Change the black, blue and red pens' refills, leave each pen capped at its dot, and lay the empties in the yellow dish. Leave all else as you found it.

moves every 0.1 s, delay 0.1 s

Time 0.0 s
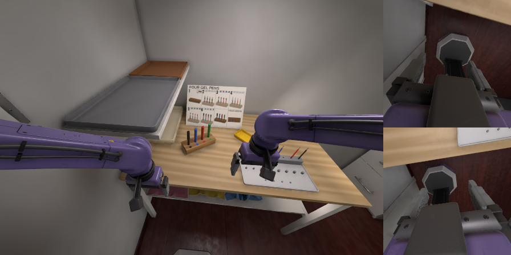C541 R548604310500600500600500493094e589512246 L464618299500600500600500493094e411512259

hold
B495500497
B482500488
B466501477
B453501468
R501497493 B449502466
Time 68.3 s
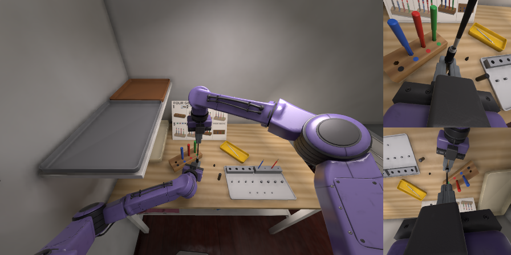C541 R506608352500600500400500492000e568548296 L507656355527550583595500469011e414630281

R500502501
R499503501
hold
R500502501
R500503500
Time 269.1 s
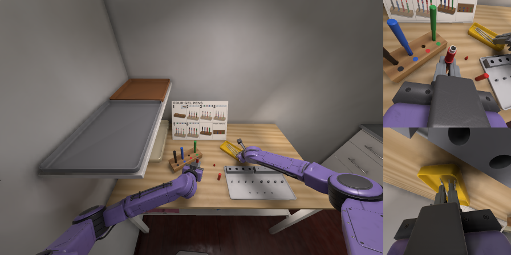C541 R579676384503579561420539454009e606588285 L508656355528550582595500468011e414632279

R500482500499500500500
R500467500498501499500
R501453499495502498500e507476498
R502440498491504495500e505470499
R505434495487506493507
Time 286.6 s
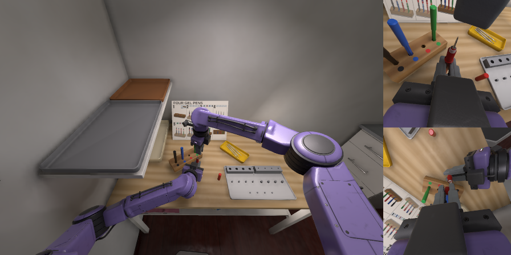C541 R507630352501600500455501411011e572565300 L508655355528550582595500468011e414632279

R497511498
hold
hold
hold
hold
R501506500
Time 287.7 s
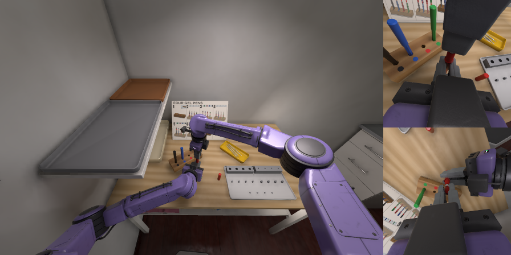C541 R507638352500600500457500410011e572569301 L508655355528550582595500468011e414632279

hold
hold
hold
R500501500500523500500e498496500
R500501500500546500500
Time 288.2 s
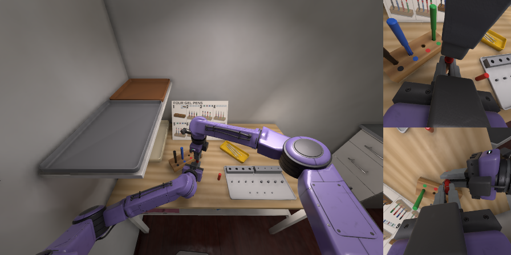C541 R507640352500600500453500412011e572569301 L508656355527550582595500468011e414632279

R500501500500565500500e493486500
R500501500500571500500
R500501499500573500500
R500501500500573500500e492484498
R500500500500573500500
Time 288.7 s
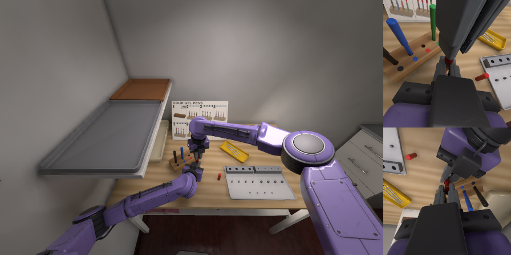C541 R507640352500600500401500489011e569562300 L508656355528550582595500468011e414632279

R500501500500573500500
R500501500500573500500
R500501500500573500500e488482496
R500500500500573500500
R500500500500573500500
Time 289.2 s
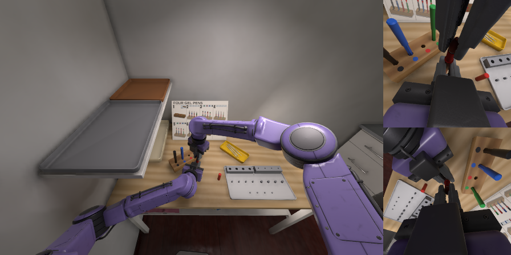C541 R507640352500600500440500580011e564555299 L508656355528550582595500468011e414632279

R500501500500573500500e485483494
R500501500500573500500
R500501500500573500500
R500500500500573500500
R500500500500573500500e480485492
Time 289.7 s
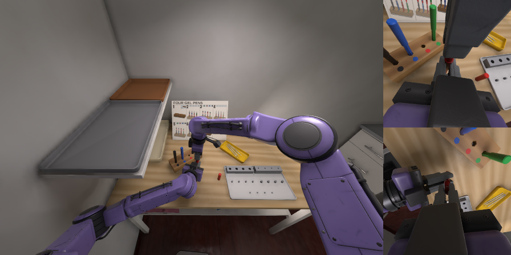C541 R507640352499600500539501592011e557547296 L508656355528550582595500468011e414632279

R500501500500573500500
R500501500500573500500
R500501500500573499500e478489491
R500500500500573499500
R500500500500573500500
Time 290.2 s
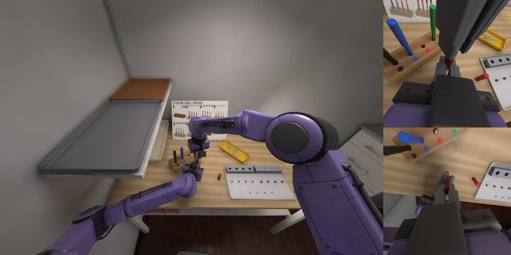C541 R507640352500600500599500512011e548542292 L508656355528550582595500468011e414632279

R500501500501569500500e485495494
R500501500500562500500e492498497
R500501500500546500500e499501500
R501500500500530500514
R500501500500516500508
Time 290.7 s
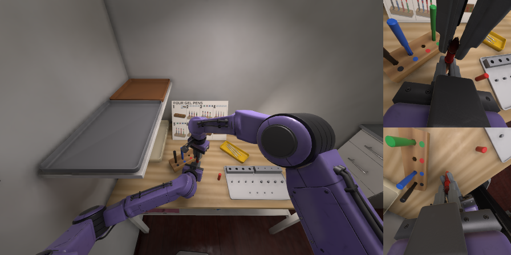C541 R507640352500600500578500437023e544541291 L508655355528550582595500468011e414632279

R500500500
hold
R500500500500496500500
R500500500500477500500
R500500500500454500500
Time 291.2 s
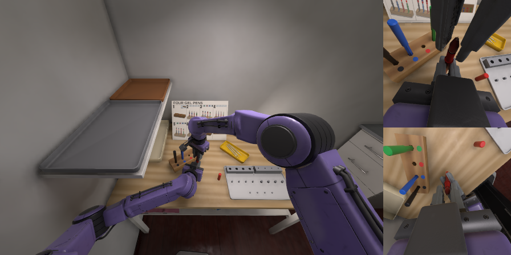C541 R507640352500600500578500437019e545541291 L508655355528550582595500468011e414632279

R500500500500437500500e522508509
R500499500500430500500
R501500500500428500500
R500499500501427500500e524512509
R500500500501427500500
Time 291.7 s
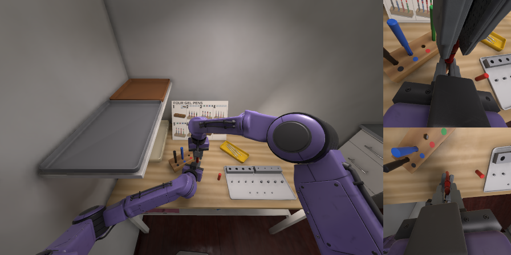C541 R507640352500600500596500528019e554545295 L508655355528550582595500468011e414632279

R500500500500427500500
R500500500500427500500
R500500500500427500500e519518507
R500500500500427500500
R500500500500427500500
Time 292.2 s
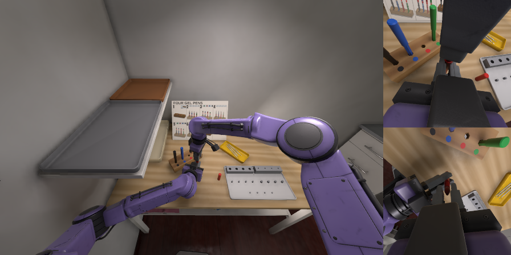C541 R506640352499600500524500597019e562552298 L508655355528550582595500468011e414632279

R500500500500427500500e516520505
R500500500501427500500
R500500500501427500500
R500500500501427500500e512520504
R500500499500427500500
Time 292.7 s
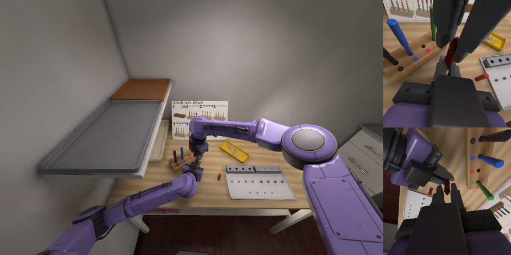C541 R506640352500600500428500570019e567559300 L508655355528550582595500468011e414632279

R500500500500427500500
R500500500500427500500e509519502
R500500500500427500500
R500500500500427500500
R500500500500427500500e506518501
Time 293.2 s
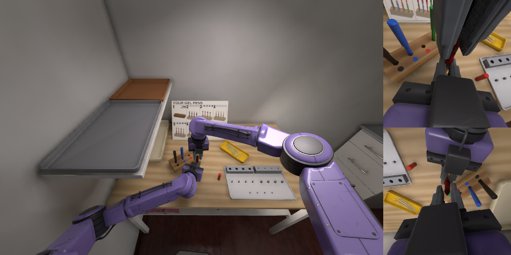C541 R506640352500600500404500473019e570567301 L508655355528550582595500468011e414632279

R500500500500427500500
R501500500500431500500e505520501
R500500500500450500500
hold
R500500500
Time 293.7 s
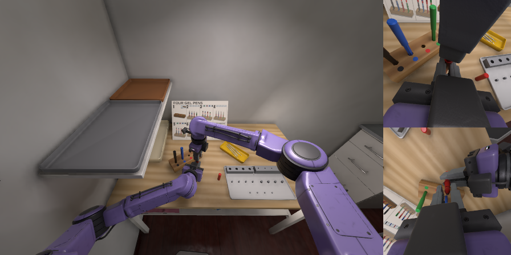C541 R507640352500600500455500411019e572574301 L508655355528550582595500468011e414632279

hold
hold
R500500500500500500500
hold
hold
R500500500500500500488
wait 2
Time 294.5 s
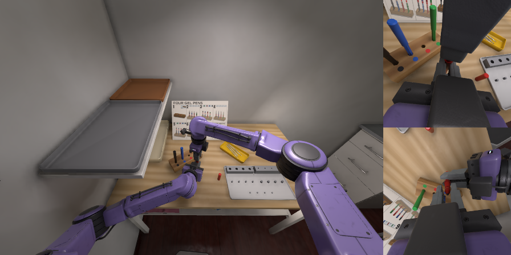C541 R507640352500600500457500410012e572574301 L508655355528550582595500468011e414632279

hold
R500500500500512500500
R500500500500534500500
R500499500500555500504e498486499
R500499499501568500500
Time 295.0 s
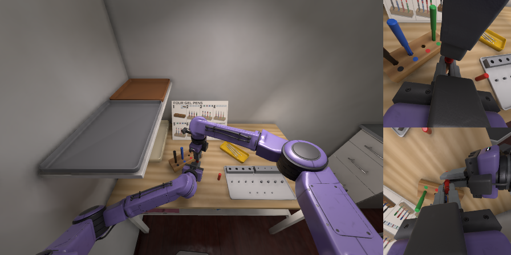C541 R507640352500600499440500420012e572571301 L508656355528550582595500468011e414632279

R500499499501572500500e495483500
R500500500500573499500
R500500500500573500500
R500500500500573500500e492481498
R500499500501573500500
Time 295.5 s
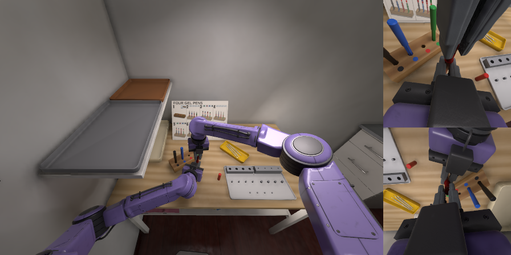C541 R507640352500600500400500510012e569564301 L508656355528550582595500468011e414632279

R500499500500573500500e491482497
R500499500500573500500
R500500500500573500500e489483497
R500500500500573499500
R500500500500573499500
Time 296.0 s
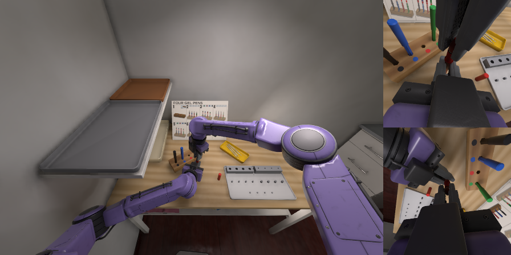C541 R507640352500600500458500591012e565556299 L508655355528549582595500468011e414632279

R500499500500573500500e485483495
R500499500500573500500
R500499500500573500500
R500499500500573499500e482484493
R500499500500573499500
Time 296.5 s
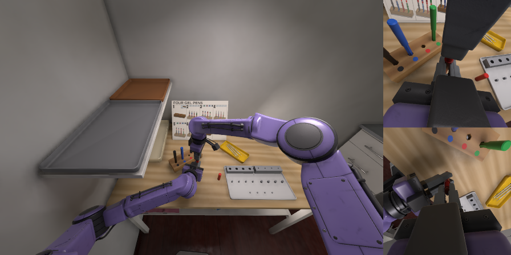C541 R506640352500600500557501582012e558549297 L508655355528550582595500468011e414632279

R500499500500573500500
R500500500501573500500
R500499500501573500500e479487491
R500499500500571499500
R500499500500566500500
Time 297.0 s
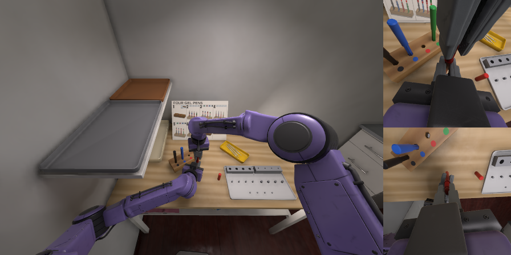C541 R507640352500600500600500492012e550543293 L508655355528549582595500468011e414632279

R500499500500555500500
R500499500501539500500
R500499500500523500514
R500499500500511500508
hold
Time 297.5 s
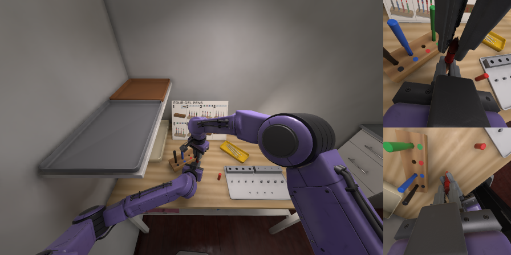C541 R506640352500600500575500434026e544541291 L508655355528550582595500468011e414632279

hold
R501500500500487500500
R500500500500465500500
R500500500500444500500e520507509
R500500500500432500500
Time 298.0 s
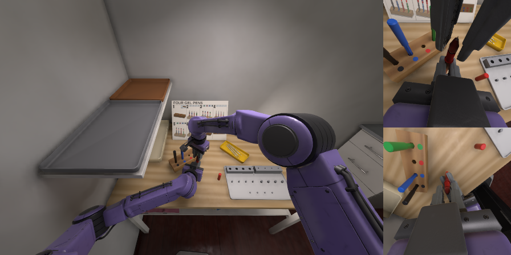C541 R507640352500600500586500449020e547542292 L508655355528550582595500468011e414632279

R501500500500428500500
R501500500500428500500
R500500500500427500500e523515509
R500500500500427500500
R500500500500427500500
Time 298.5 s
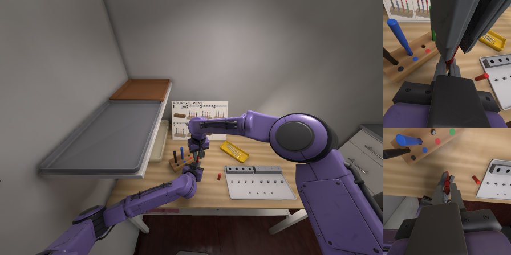C541 R507640352500600500588500547020e557547296 L508656355528550582595500468011e414632279

R500500500500427500500
R500500500500427500500e518518507
R500500500500427500500
R500500500500427500500
R500500500500427500500e515520505
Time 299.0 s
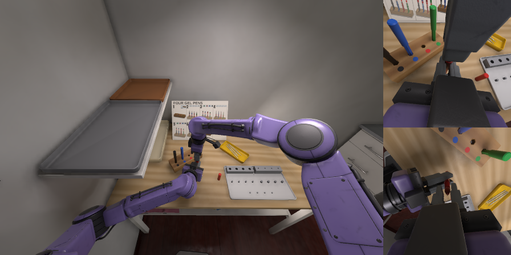C541 R507640352500600500504500600020e564554299 L508656355528550582595500468011e414632279

R500500500500427500500
R500500500500427500500
R500500500500427500500e512520503
R500500500500427500500
R500500500500427500500
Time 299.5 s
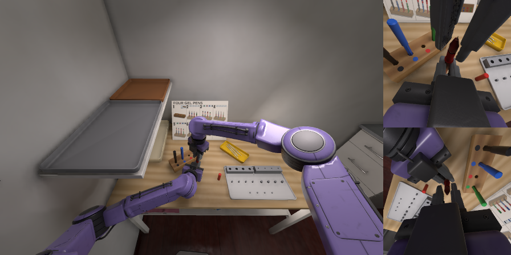C541 R507640352500600500415500553020e569563300 L508656355528550582595500468011e414632279

R500500500500427500500e508519502
R500500500500428500500
R500500499500427500500
R500500500500427500500e506519501
R500500500500427500500
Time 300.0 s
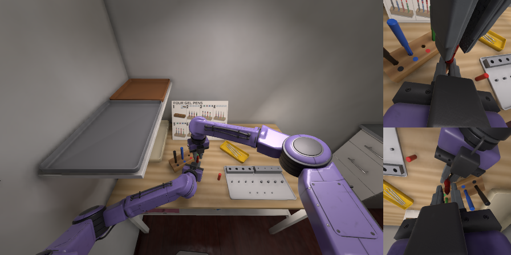C541 R507640352501600500411501454020e571570301 L508656355528550582595500468011e414632279

R500501500499440500500
R500500500500462500500
R500500500
hold
hold
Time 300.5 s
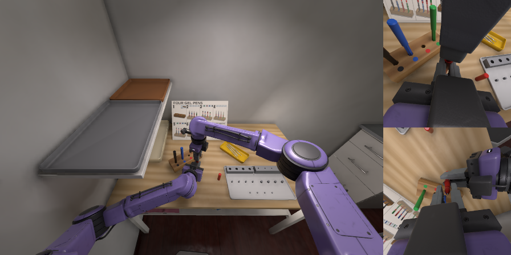C541 R507640352501600500457501410020e572573301 L508655355528550582595500468011e414632279

hold
R500500500499500500488
hold
hold
hold
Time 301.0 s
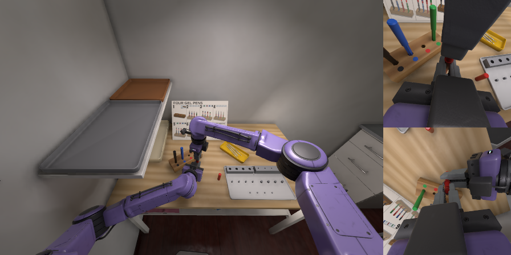C541 R507640352501600500457500410012e572573301 L508656355528550582595500468011e414632279

R500500500500504500496
R500500500501523500500e500497500
R500500500501545500500
R500500500501562500500
R500500500500570500500e496484499
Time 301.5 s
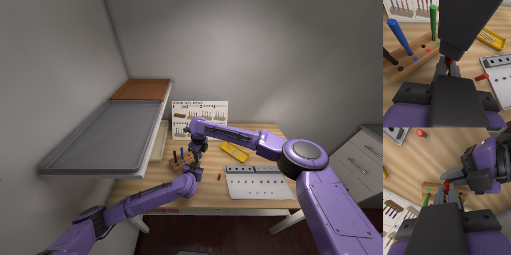C541 R507640352501600500426500433012e572571301 L508656355528550582595500468011e414632279

R500499499500573500500
R500499500500573500500
R500500500501573500500e494482498
R500500500501573500500
R500500500501573500500
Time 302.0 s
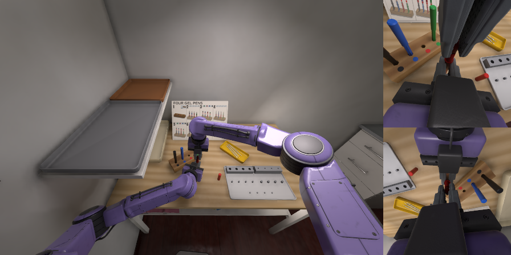C541 R507640352500600500405500530012e569564300 L508656355528550582595500468011e414632279

R500499500501573500500e491482497
R500499500500573500500
R500499500500573500500
R500500500500573500500e487481495
R500500500501573500500
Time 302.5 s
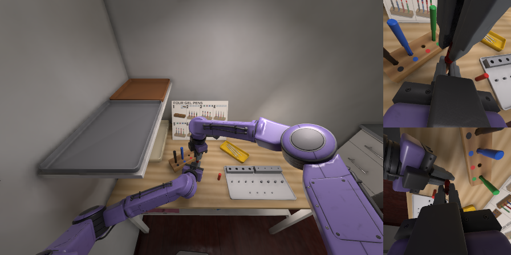C541 R507640352500600500478500597012e565556299 L508655355528549582595500468011e414632279

R500500500501573500500
R500499500501573500500e484482494
R500499500500573500500
R500499500500573500500
R500500500500573500500e480486493
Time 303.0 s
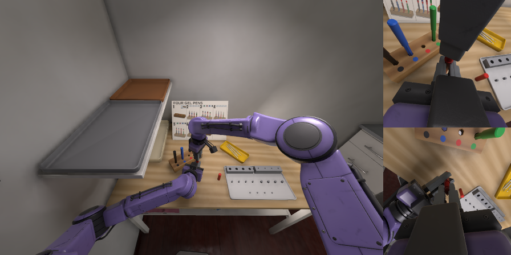C541 R507640352500600500573500568012e558548296 L508656355528549582595500468011e414632279

R500500500501573500500
R500499500501573500500
R500499500500573500500e479488491
R500499500500569500500
R500499500500562500500
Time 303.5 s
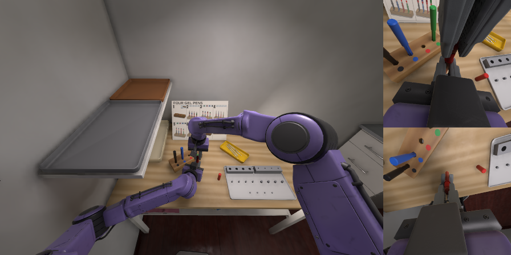C541 R507640352500600500596500472012e549543293 L508655355528549582595500468011e414632279

R500500500501546499500
R500499500500531499514
R500499500500516500507
R501499501500503500500
R501500500500479500500
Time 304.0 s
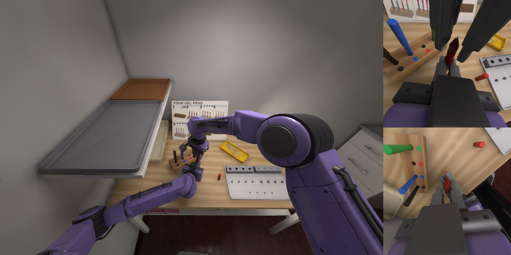C541 R507640352500600500575500433019e545542291 L508656355528550582595500468011e414632279

R501500500500455500500e517506507
R500500500500437500500
R500500500500429500500
R500500500500427500500
R500500500500427500500e523513509
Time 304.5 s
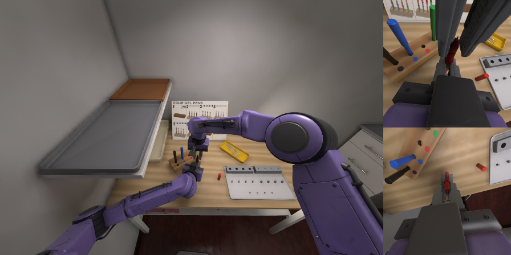C541 R507640352500600500600500507019e552544294 L508655355528550582595500468011e414632279

R500500500500427500500
R500500500500427500500
R500500500500427499500e520518508
R500500500500427500500
R500500500500427500500
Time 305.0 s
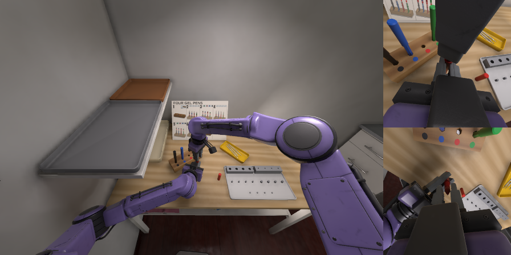C541 R506640352500600500544500590019e561551298 L508656355528550582595500468011e414632279

R500500500500427500500
R500500500500427500500e514518505
R500500500500427499500
R500500500500428500500e513521505
R500500500500428500500
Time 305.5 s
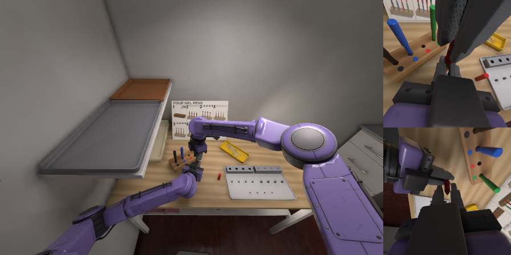C541 R506640352500600500444500583019e566558300 L508655355528550582595500468011e414632279

R500501500500427500500
R500500500500427500500e509520503
R500500499500427500500
R500500500500427500500
R500500500500427500500e506520502
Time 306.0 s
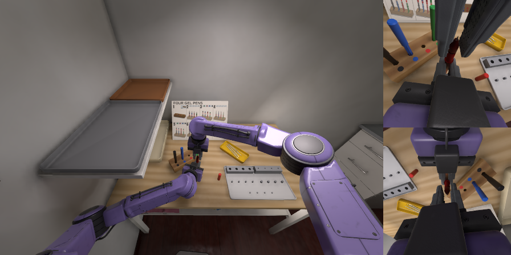C541 R507640352500600500400500494019e570566301 L508656355528550582595500468011e414632279

R500500500500427500500
R500500500500427500500
R500500500500431500500e505518500
R500500500500450500500
hold
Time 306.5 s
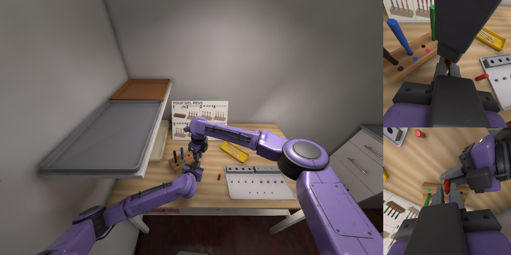C541 R506640352500600500449500414019e572574301 L508656355528550582595500468011e414632279

R500500500500490500500
hold
hold
hold
R500500499500500500489
hold
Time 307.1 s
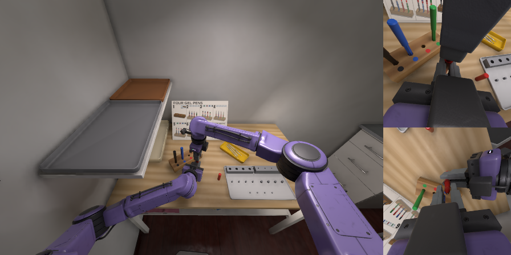C541 R507640352500600500457500410019e572574301 L508655355528550582595500468011e414632279

hold
R500500500
R500500500500513500496
R500500500500535500500
R500500500500555500500e497488500
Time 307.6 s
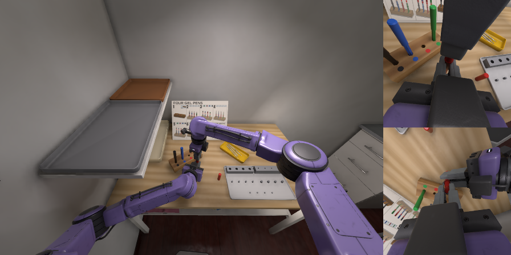C541 R507640352500600500446500416011e572573301 L508655355528550582595500468011e414632279

R500500500500567500500
R500500499500571500500
R500500499500573500500e495483499
R500500500500573500500
R500500500500573500500
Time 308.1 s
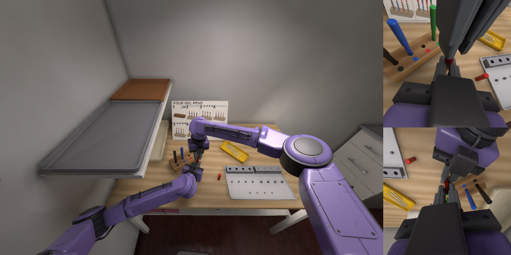C541 R507640352500600500400500499011e571566301 L508656355528549582595500468011e414632279

R500500500500573500500e491481498
R500500500500573500500
R500500500500573500500e490482497
R500499500500573500500
R500499500500573500500e488482496
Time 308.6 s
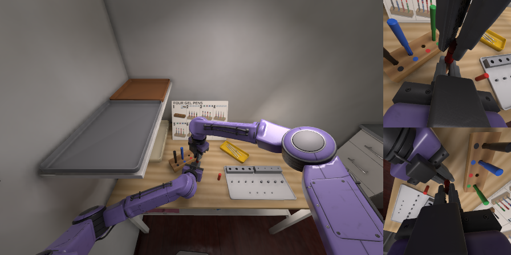C541 R507640352500600500449500586011e567558300 L508656355528550582595500468011e414632279

R500499500500573500500
R500500500500573500500
R500500500500573500500e484482494
R500500500500573499500
R500500500500573499500e482484493
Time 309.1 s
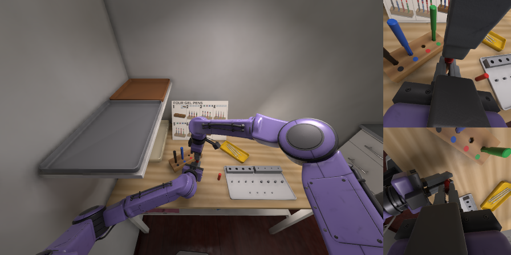C541 R507640352500600500548500588011e560551297 L508655355528550582595500468011e414632279

R500499500500574500500
R500499500501574500500
R500500500501573500500e480486492
R500500500501573500500
R500499500500573500500
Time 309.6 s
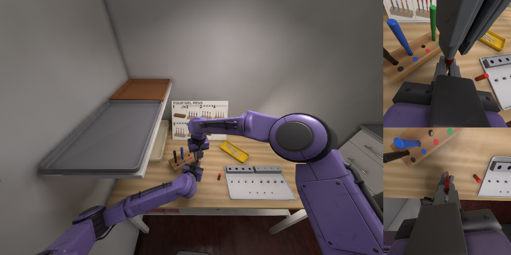C541 R507640352500600500600500502012e552544294 L508656355528550582595500468011e414632279

R500499500500573500504
R500499500500561500500
R500499501501539500500
hold
hold
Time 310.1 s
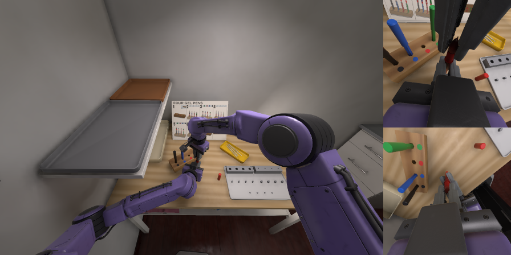C541 R507640352500600500575500434012e545541291 L508655355528550582595500468011e414632279

hold
hold
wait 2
R500500500500500500514
R500500500500500500510
Re504501501
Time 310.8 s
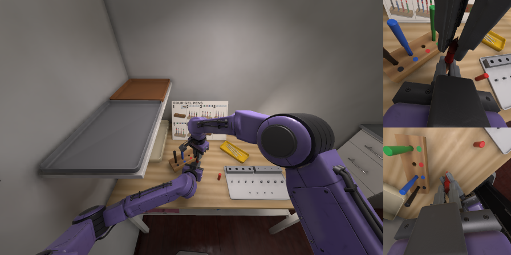C541 R507640352500600500574500433025e544541291 L508656355528550582595500468011e414632279

hold
R501495499
R501487500
R502477500499499500508
R504470499499497500500
